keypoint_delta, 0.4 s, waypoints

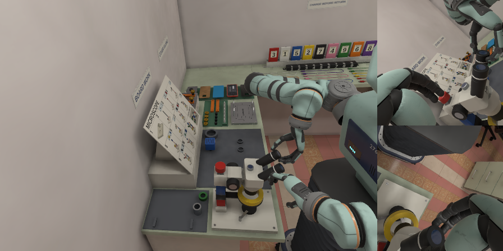R 225 584 549, -74 67 8, 52 64 -57, 29, tips 13 18 104, 19 60 106, 4 60 106. L 183 556 381, -22 88 42, 40 47 -79, 54, tips 12 -6 105, 17 -73 105, 3 -73 105. Base. Camera 1681, -8 62 78, 99 12 0

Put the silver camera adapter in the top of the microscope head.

R484433491505503528520519495t500490500i499510500m500510500 L500500499502502497498498504t500500500i500500500m500500500 B500500500
